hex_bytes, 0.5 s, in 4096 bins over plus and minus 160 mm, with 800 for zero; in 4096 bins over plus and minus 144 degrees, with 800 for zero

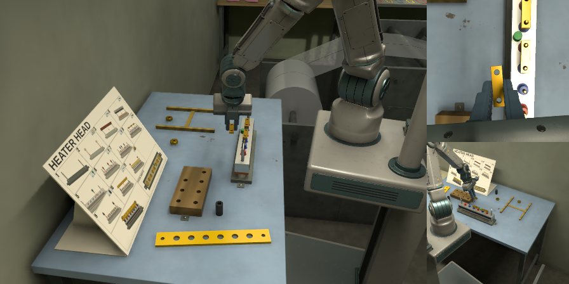R 54 560 974, 1 94 33, 100 1 -5, 14. Base. Camera 702, 0 54 84, 100 1 0

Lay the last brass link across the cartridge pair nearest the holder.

63C9BA87A7EF7FD839FFF800800800
